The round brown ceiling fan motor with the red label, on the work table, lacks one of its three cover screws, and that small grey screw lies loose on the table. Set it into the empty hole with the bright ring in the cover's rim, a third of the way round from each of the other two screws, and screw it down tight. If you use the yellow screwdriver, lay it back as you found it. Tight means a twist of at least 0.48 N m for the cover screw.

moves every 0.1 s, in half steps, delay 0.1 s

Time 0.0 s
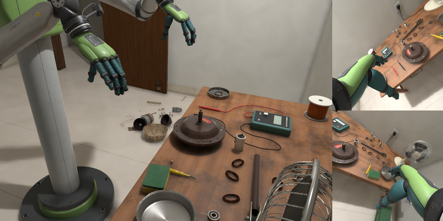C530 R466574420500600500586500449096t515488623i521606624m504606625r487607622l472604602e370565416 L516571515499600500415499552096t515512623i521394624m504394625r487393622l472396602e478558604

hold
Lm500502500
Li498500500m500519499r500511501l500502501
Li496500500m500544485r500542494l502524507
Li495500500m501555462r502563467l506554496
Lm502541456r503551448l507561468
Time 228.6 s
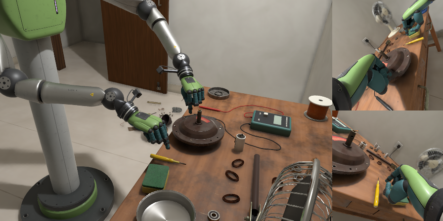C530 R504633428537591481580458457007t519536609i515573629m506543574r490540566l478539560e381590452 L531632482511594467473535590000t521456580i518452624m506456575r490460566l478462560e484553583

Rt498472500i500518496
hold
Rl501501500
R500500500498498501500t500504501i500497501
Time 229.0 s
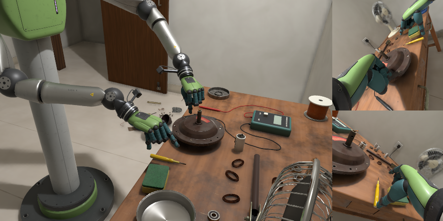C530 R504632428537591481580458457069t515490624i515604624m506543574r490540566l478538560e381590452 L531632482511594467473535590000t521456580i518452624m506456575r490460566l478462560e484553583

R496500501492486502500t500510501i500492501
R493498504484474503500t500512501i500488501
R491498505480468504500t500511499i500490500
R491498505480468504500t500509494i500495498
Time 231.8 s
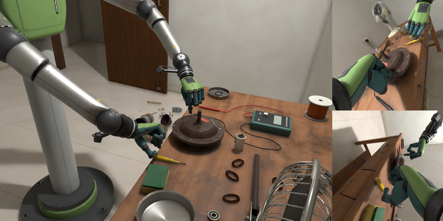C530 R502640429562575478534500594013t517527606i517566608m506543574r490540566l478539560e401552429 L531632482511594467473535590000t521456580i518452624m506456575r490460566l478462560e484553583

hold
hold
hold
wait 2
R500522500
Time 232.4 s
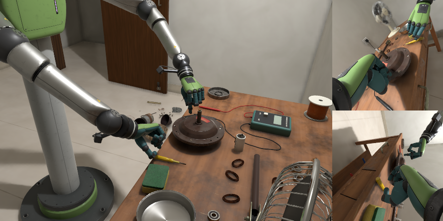C530 R502641429562575478534500594013t517527606i517566608m506543574r490540566l478539560e401553430 L531632482511594467473535590000t521456580i518452624m506456575r490460566l478462560e484553583

R500538500
R501530502
hold
hold
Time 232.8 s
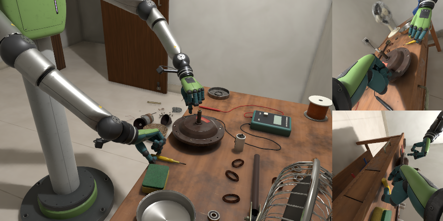C530 R502646429562575478534500594013t517527606i517566608m506543574r490540566l478539560e403558436 L531632482511594467473535590000t521456580i518452624m506456575r490460566l478462560e484553583

hold
R499502498
R499506498
R500508500
R501508502
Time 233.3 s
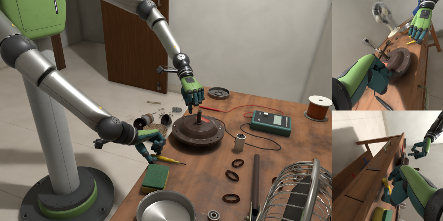C530 R502647428562575478534500594013t517527606i517566608m506543574r490540566l478539560e403559436 L531632482511594467473535590000t521456580i518452624m506456575r490460566l478462560e484553583

R499508502
R498508501
R500500500
hold
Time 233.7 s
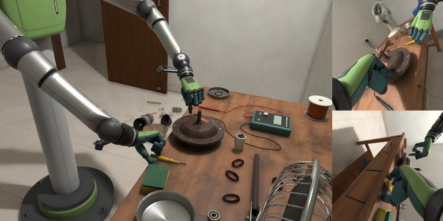C530 R502648429562575478534500594013t517527606i517567607m506543574r490540566l478539560e403561439 L531632482511594467473535590000t521456580i518452624m506456575r490460566l478462560e484553583

hold
hold
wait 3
R499500498t500505500i500495500
R499500498500502500500
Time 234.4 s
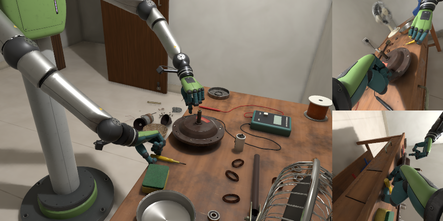C530 R502648429562575478534500594012t517527606i517566607m506543574r490540566l478539560e403560438 L531632482511594467473535590000t521456580i518452624m506456575r490460566l478462560e484553583

Rt501504500
Ri501495500
Rt500501500
Rt500502500i501495500
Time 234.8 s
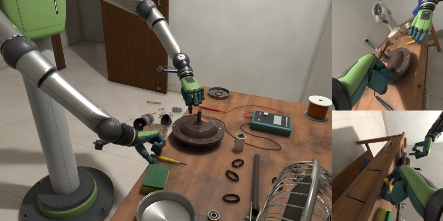C530 R502648429562575477535500594005t518532606i518561608m506543574r490540566l478539560e403560437 L531632482511594467473535590000t521456580i518452624m506456575r490460566l478462560e484553583

Rt500503500i500495500
R500502500t500500499i500499499r500500499
Rt500502498i500497498m500500498r500500498l501500498
Rt501505497i501495497m500500497r500500497
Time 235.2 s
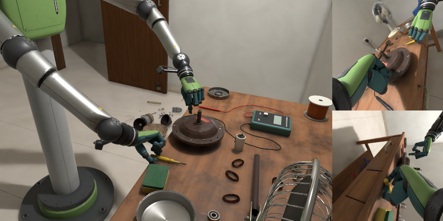C530 R502648429562575477535500594003t517532606i518559607m506543574r490540566l479539559e403560438 L531632482511594467473535590000t521456580i518452624m506456575r490460566l478462560e484553583

Rt501503499i501497499m500500497r500500497l501500497
R500502500t500501500i500499499m500500497r500500497
Ri500498499m500500497r500500497l500500498
Rt500501499m500500497r500500497l500500498
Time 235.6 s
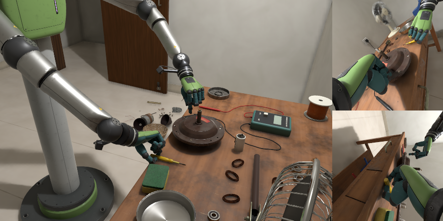C530 R502648428562575477535500594003t518534606i518559607m506543570r490540562l479539556e403560438 L531632482511594467473535590000t521456580i518452624m506456575r490460566l478462560e484553583

Rt500502499i501497499m500500497r500500497l500500498
Ri501496499m500500497l501501498
Rt500503499i501495498m500500497r500501498l501501498
Rm500500497r500501498l500501498
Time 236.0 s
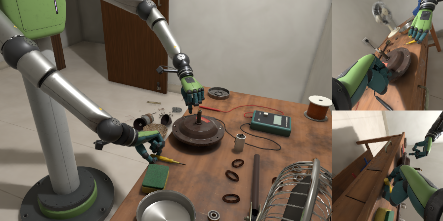C530 R502648429562575477535500594002t518534606i519559607m506543566r490540559l479540554e403560438 L531632482511594467473535590000t521456580i518452624m506456575r490460566l478462560e484553583

Rt500504498l500500498
Rt501508496i502491495m500501499r499501499l500501499
Rt501513493i502487492l500501499
Rm500501499r500501499
R496506501t501514493i500485492r500501499
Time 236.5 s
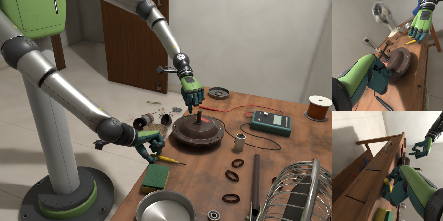C530 R502648429562575477535500594002t518534605i521559607m506544564r490541557l479541552e403560438 L531632482511594467473535590000t521456580i518452624m506456575r490460566l478462560e484553583

Rt502514493r500501499
Ri497487492r500501499
Rt504514493
hold
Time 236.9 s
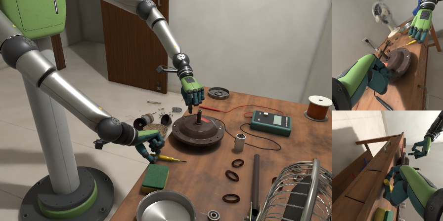C530 R502647429562576478535499594002t516534606i522558607m506545563r490542556l478542551e403560437 L531632482511594467473535590000t521456580i518452624m506456575r490460566l478462560e484553583

R500500500500500500500
R500496500
R502490499t502513493i502488493m500501499l500500499
R502478499t501508496i500492496r499501499
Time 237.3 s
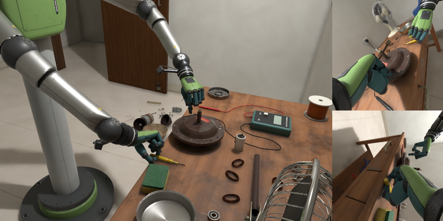C530 R502648429561576478535499594002t518534606i519558607m506545563r490542556l478542551e403560437 L531632482511594467473535590000t521456580i518452624m506456575r490460566l478462560e484553583

R502466499t501506497i499493497
R502456499
R500450500i501493497
R500460500
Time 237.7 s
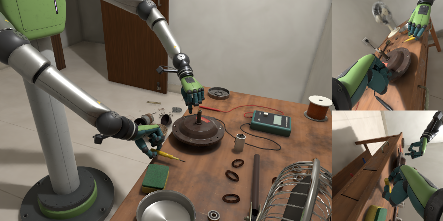C530 R502641429561576477535500594003t519534606i518558608m506546562r490543555l478542550e401553430 L531632482511594467473535590000t521456580i518452624m506456575r490460566l478462560e484553583

R500482500500498500500
R500496500
hold
hold
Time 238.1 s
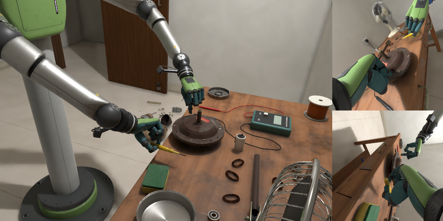C530 R502636429562576478534500594003t519533606i518558608m506546562r489543555l478542550e400548426 L531632482511594467473535590000t521456580i518452624m506456575r490460566l478462560e484553583

R501498502
R502488506499494504500 L499500498502500501500
R502476508498486507500 L499502498505500503500
R504466513498482509500t500507496i501493496 L499502498507500502500
R506464519498480509500t500507497 L499504498507500502500
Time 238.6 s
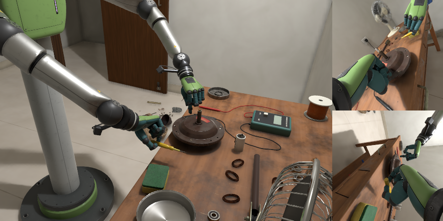C530 R502633430561577480529501596003t519533606i518558608m506546562r489543555l478542550e402545426 L531632482510594469473533590000t521456580i518452624m506456575r490460566l478462560e485552582

R506468529500480508500e515482510 L501502498507500502500
R509476537500482508500e515494514 L501504498507500504500
R510488541498482509500e519502524 L499504496507500504500
R510500541498482509500e524512533 L499504498507500502500
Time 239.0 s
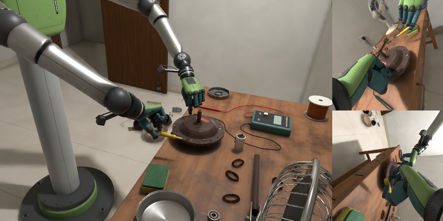C530 R503627436558581489515503599003t518533606i518558608m506546562r489543555l478542550e405541428 L531633482508596474472527592000t521456580i518452624m506456575r490460566l478462560e486548578

R507512531498486509500e523520537 L499502498506500500500
R506514519500492506500 L499500498504500501500
R501510512
R501502502500498500500
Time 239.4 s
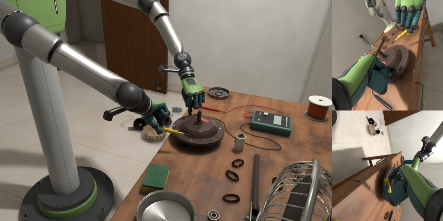C530 R505628443554584494504505600003t518533607i518558608m506546562r489543555l478542550e410544436 L530634482507597478472523593000t521456580i518452624m506456575r490460566l478462560e487545575

R499500498
hold
L500502500
R500500500 L500504500
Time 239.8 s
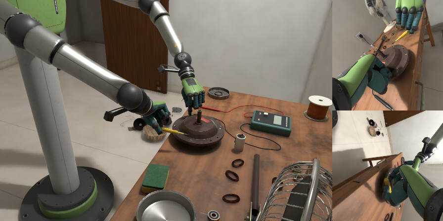C530 R505629444554584494503505600003t518533607i518558608m506546562r489543555l478542550e410545437 L531634482507597478472523593000t521456580i518452624m506456575r490460566l478462560e487545575

L500508500
L500508500
L500506500
L500506500i500501500
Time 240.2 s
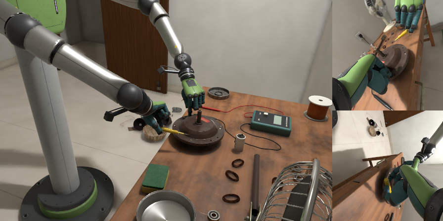C530 R505629444554584494503505600003t518533607i518558608m506546562r489543555l478542550e410545437 L531635482507597478472523593000t521456580i518453624m506456575r490460566l478462560e487546575

hold
Li499499500
hold
L501506502i499498501
hold
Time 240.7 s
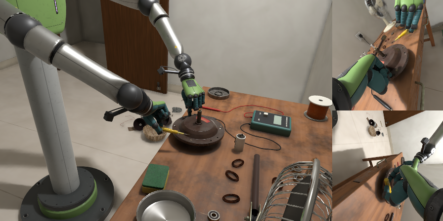C530 R505629444554584494503505600003t518533607i518558608m506546562r489543555l478542550e410545437 L531635481507597478472523593000t521456580i518454624m506456575r490460566l478462560e487546575

Li499497501
Li499497501
hold
Li499496501
hold
R502506499
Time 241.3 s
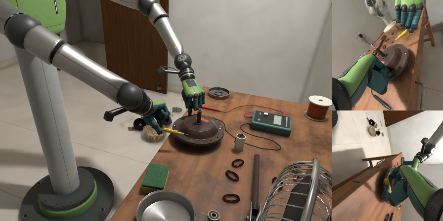C530 R505629444554584494503505600003t518533607i518558608m506546562r489543555l478542550e410545437 L531635482507597478472523593000t521456580i517453624m506456575r490460566l478462560e487546575

R502512499 Li499495501
R501516498
R501514498
R502508499 Li499494502
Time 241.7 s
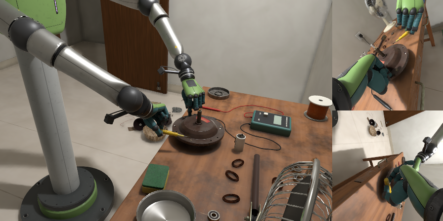C530 R505631443554584494503505600003t518533607i518558608m506546562r489543555l478542550e411547439 L531635481507597478472523593000t521456580i517454624m506456575r490460566l478462560e487547575

R502504499 L498508501
hold
L500506500
hold
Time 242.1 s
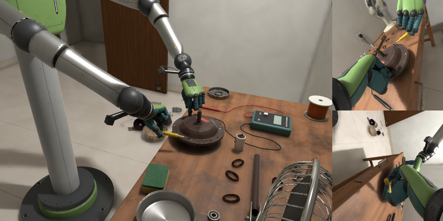C530 R505632443554584494503505600003t518533607i518558608m506546562r489543555l478542550e411549441 L531635482507597478472523593000t521456580i517453624m506456575r490460566l478462560e487546575

Li499495501
hold
L498506501i499497501
Li499496501
R502502501498502501500t499506497
R504502501496504501500 L498508501i499497501
hold
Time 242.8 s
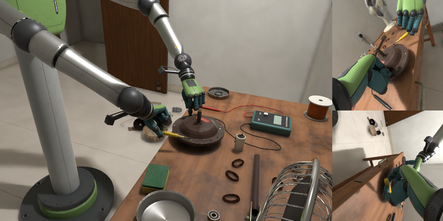C530 R506632443554584494504505600003t518533606i518558608m506546562r489543555l478542550e411549441 L531635482507597478472523593000t521456580i517451625m506456575r490460566l478462560e487546575

L498506501i499497501
R500502500 Li499498500
Li499499500
hold
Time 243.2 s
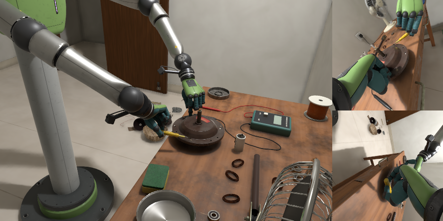C530 R506632443554584492505506600003t517533606i518558608m506546562r489543555l478542550e412548440 L531635481507597478472523593000t521456580i517450625m506456575r490460566l478462560e487546575

Li500501500
hold
Li500502499
Li499500500
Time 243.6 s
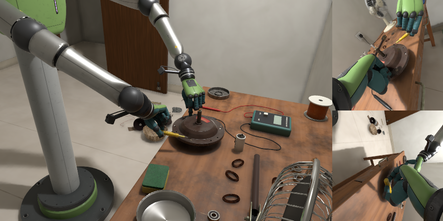C530 R506632443554584492505506600003t517533606i518558608m506546562r489543555l478542550e412548440 L531635481507597478471523593000t521456580i517451625m506456575r490460566l478462560e487546575

R500500500500504500500
R500500500500506500500 Li499498501
Li500501500
hold
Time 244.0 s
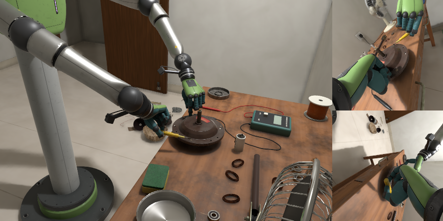C530 R506632443553584491508506600003t517533606i518558608m506546562r489543555l478542550e411547439 L531635481507597478471523593000t521456580i517451625m506456575r490460566l478462560e487547575

hold
hold
Li500502499
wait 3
Li500504499
R500504500
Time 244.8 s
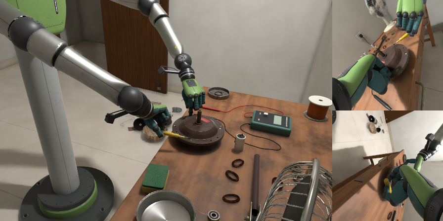C530 R506632443553584491508506600003t517533606i518558608m506546562r489543555l478542550e411547439 L531635481507597478471523593000t521456580i517451625m506456575r490460566l478462560e487547575

R500506500
R500508500 Li500503499
R502508499
R502508499
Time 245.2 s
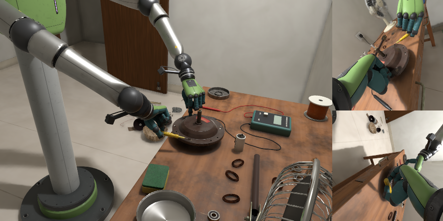C530 R506633443553584491507506600003t517533606i518558608m506546562r489543555l478542550e411548440 L531635481507597478471523593000t521456580i517452625m506456575r490460566l478462560e487547575

R504506499
R504504499t501508496i502491494
Rt500509496i502490494
Rt500511495i502488493 L499508502
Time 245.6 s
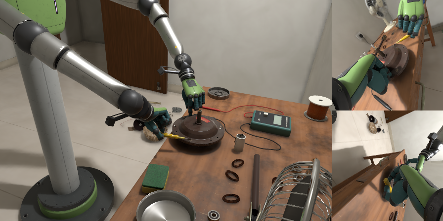C530 R506634443553584491507506600003t518533606i518558608m506546562r489543555l478542550e412551442 L531635481507597478471523593000t521456580i517452625m506456575r490460566l478462560e487547575

Rt501513494i503487493
Rt501515492i503485491
Li500503499
hold
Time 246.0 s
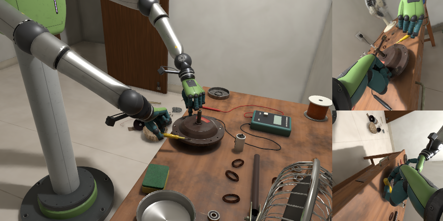C530 R506635443553584491507506600003t518534606i519558608m506546562r489543555l478542550e412551442 L531635481507597478471523593000t521456580i517452625m506456575r490460566l478462560e486547575

hold
hold
hold
R503500503500504500500
R504500505500508500500
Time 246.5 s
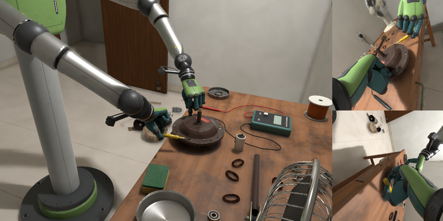C530 R506635443553584490508506599003t518534606i520558608m506546562r489543555l478542550e412551442 L531635481507597478471523593000t521456580i517452625m506456575r490460566l478462560e486547575

R504500507500510500500
R503500510500510500500
hold
hold
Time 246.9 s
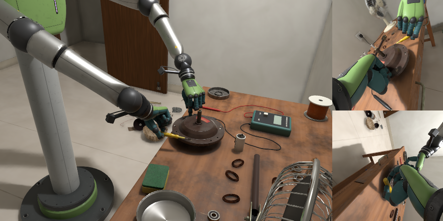C530 R506635445553584487515506599003t518534606i520558608m506546562r489543555l478542550e410548439 L531635481507597478471523593000t521456580i517452625m506456575r490460566l478462560e486547575

R502500499
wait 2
R503502503500504500500
R504502507500508500500
R504500505500508500500
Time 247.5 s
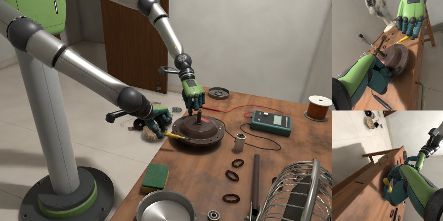C530 R506635445553584486516506598003t518534606i520558608m506546562r489543555l478542550e410547438 L531635481507597478471523593000t521456580i517452625m506456575r490460566l478462560e486547575

R506500505500508500500
hold
R504498501
hold
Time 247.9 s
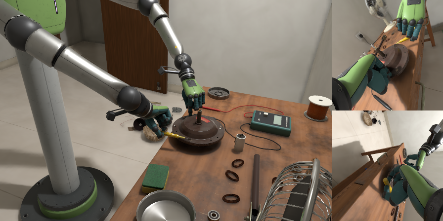C530 R507635446552584483521506598003t518534606i520558608m506546562r489543555l478542550e410546437 L531635481507597478471523593000t521456580i517452625m506456575r490460566l478462560e486547575

hold
R505500503500504500500e498504499
R504500507500508500500
R505500509500510500500
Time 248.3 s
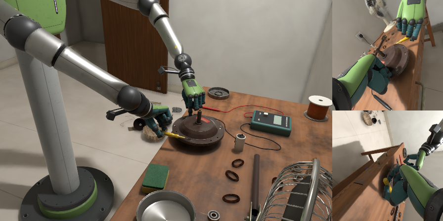C530 R507635446552584483522506597003t518534606i520558608m506546562r489543555l478542550e409546436 L531635481507597478471523593000t521456580i517452625m506456575r490460566l478462560e486547575

R505500509500508500500
R504502505500506500500
hold
R502500501
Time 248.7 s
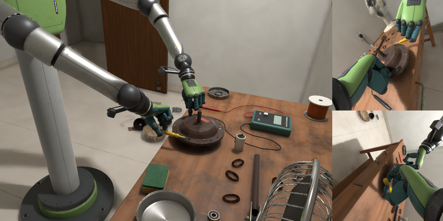C530 R507635448551584479528506596003t518534606i520558608m506546562r489543555l478542550e409545435 L531635481507597478471523593000t521456580i517452625m506456575r490460566l478462560e486547575

hold
hold
R504500505500504500500
R506500507500508500500
R506500507500508500500
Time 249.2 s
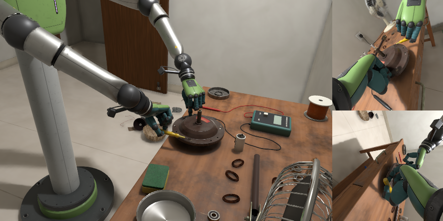C530 R507635448550584478531506595003t518534606i520558608m506546562r489543555l478542550e409544435 L531635481507597478471523593000t521456580i517452625m506456575r490460566l478462560e486547575

R506500507500508500500
R506500505
hold
hold
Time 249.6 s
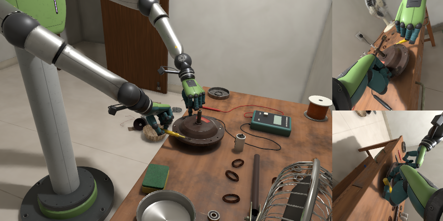C530 R508635449549584476535506594003t518533606i520558608m506546562r489543555l478542550e410544435 L531635481507597478471523593000t521456580i517452625m506456575r490460566l478462560e486547575

R506500505500504500500
R506500507500508500500
R509500508500510500500
R509500508500508500500
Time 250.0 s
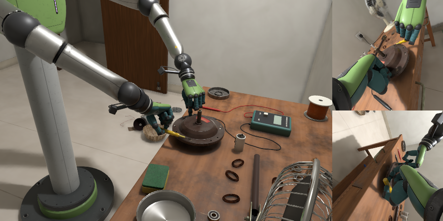C530 R508635450548584474538506592003t518533606i520558608m506546562r489543555l478542550e410543435 L531635481507597478471523593000t521456580i517452625m506456575r490460566l478462560e486547575

R506500507500506500500
R505500503
hold
hold
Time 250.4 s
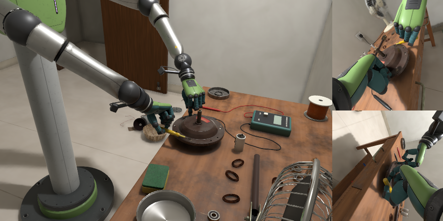C530 R508635451547584472542506591003t518533606i520558608m506546562r489543555l478542550e411542436 L531635481507597478471523593000t521456580i517452625m506456575r490460566l478462560e486547575

R506500505500504500500
R509500508500508500500
R509500508500508500500
R508500506500508500500
